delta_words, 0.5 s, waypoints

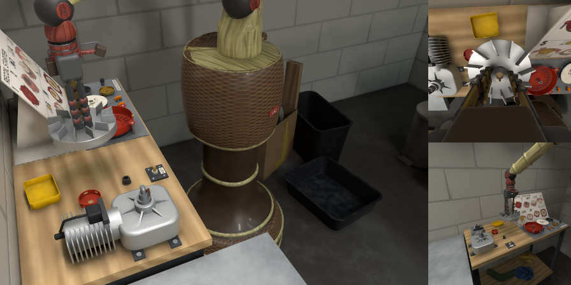R -345 537 868, 1 100 0, -43 0 90, 42. Base. Camera 718, 0 58 81, 100 0 0

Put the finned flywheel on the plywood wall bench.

R right 2 down 106 tipaway 0 close 10 B500500500
